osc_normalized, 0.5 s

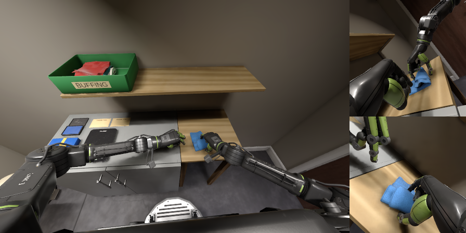R 422 -204 828, 25 11 -96, 94 21 27, 39, tips 15 10 124, 15 84 125, 7 44 74, -10 40 66, -22 40 59. L 408 -77 875, 16 -65 -74, -16 72 -67, 0, tips 21 -44 80, 17 -48 124, 6 -43 74, -10 -40 66, -22 -38 60. Base. Camera 101 -7 1441, 67 -5 -74, -8 -100 0

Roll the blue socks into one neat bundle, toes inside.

[0.018, 0.005, -0.001, 0.013, -0.063, 0.000, 0.36, -0.001, 0.015, 0.000, -0.001, -0.026, 0.000, -0.006, -0.005, 0.000, 0.000, 0.000, 0.001, 0.000, 0.000, 0.000, 0.000, 0.000, 0.000, 0.000, 0.000, 0.000, 1.00, 0.000, 0.000, 0.000, 0.000, 0.000, 0.000, 0.000, 0.000, 0.000, 0.000, 0.000, 0.000, 0.000, 0.000, 0.000, 0.000, 0.000, 0.000]
